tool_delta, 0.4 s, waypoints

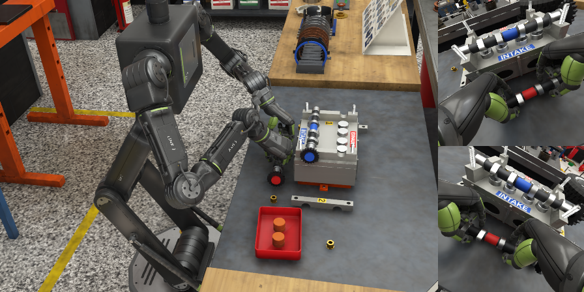R 116 992 1335, -5 96 28, 98 9 -16, 18, tips 15 23 124, 15 70 125, 7 43 74, -10 40 66, -21 39 60. L 132 997 1428, -14 93 -34, -98 -8 19, 18, tips 15 -24 124, 15 -70 125, 7 -44 74, -10 -40 66, -21 -39 60. Base. Camera 1026, -4 57 82, 100 7 0

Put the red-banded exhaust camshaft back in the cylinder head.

R497501511500500500484t500509499i500491499m499500500r499500500l500500498 L495499510500500500482t503471491i504526491m500500498r500500498l500500498
